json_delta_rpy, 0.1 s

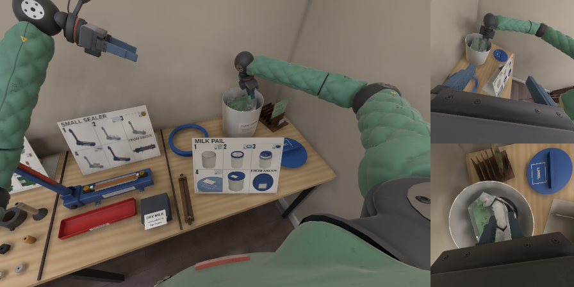R 844 -492 292, 3 -34 -94, -100 -7 -1, 26. L 747 17 631, -10 -85 -51, -97 -3 22, 110. Base. Head -20 50. Camera 139 -28 877, 60 -22 -77, -34 -94 0

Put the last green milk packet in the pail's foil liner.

{"right": {"position": {"x": 0.7, "y": -21.3, "z": 0.8}, "rotation": {"roll": 0.0, "pitch": 0.0, "yaw": 0.9}, "grip": 0.33}, "left": {"position": {"x": 0.0, "y": -0.3, "z": 0.0}}}
